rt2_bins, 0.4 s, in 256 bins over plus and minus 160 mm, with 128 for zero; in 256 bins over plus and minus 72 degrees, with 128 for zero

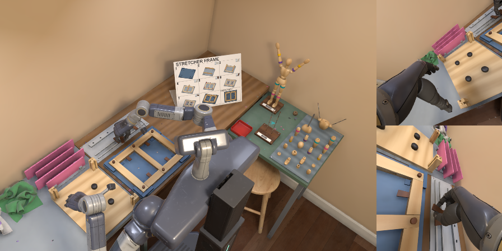R 595 -108 49, 9 -5 -99, 44 90 0, 3, tips 15 35 124, 17 61 125, 7 44 64, -10 41 57, -22 41 52. L 348 321 203, 0 0 -100, -100 0 0, 96, tips 15 12 123, 21 -106 124, 4 -106 125, -13 -107 122, -28 -104 102. Base. Camera -335 658 1571, 37 -54 -76, -76 -64 9

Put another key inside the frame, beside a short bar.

0 69 75 129 134 138 64 255 128 128 128 128 128 128 128 128 128 127 129 128 128 128 128 128 128 128 128 128 128 0 128 128 128 128 128 128 128 128 128 128 128 128 128 128 128 128 128 128
